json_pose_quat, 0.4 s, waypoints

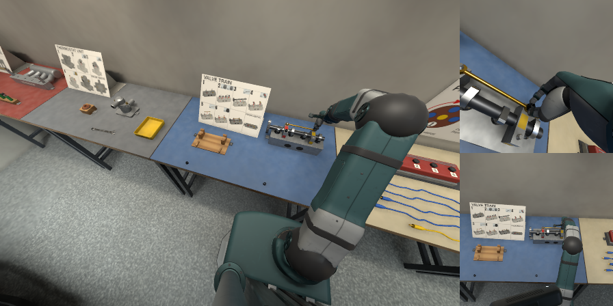R 693 -117 146, 0 0 -100, 98 -21 0, 0, tips 11 35 124, 19 56 125, 6 44 71. Base. Camera 8 191 780, 52 14 -84, 26 -97 0
{"arm": {"position": [0.693, -0.117, 0.146], "rotation": [0.002, -0.777, -0.630, 0.001], "gripper": 0.000, "thumb": [0.011, 0.035, 0.124], "index": [0.019, 0.056, 0.125], "middle": [0.006, 0.044, 0.071]}, "base": [0.000, 0.000, 0.000]}

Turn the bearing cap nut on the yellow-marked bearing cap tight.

{"arm": {"position": [0.693, -0.117, 0.147], "rotation": [-0.003, -0.778, -0.629, -0.003], "gripper": 0.004, "thumb": [0.017, 0.031, 0.124], "index": [0.016, 0.061, 0.125], "middle": [0.006, 0.044, 0.070]}, "base": [0.000, 0.000, -0.001]}
